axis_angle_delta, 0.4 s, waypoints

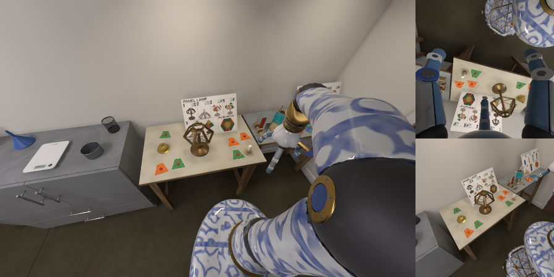R 339 -102 381, 0 0 -100, 0 100 0, 142, tips 0 -82 147, 71 41 147, -71 41 147. Base. Camera 18 153 833, 66 2 -75, 3 -100 0

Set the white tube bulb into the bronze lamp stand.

position: 0.0 0.0 0.1
base: 0.9 -1.0 0.5
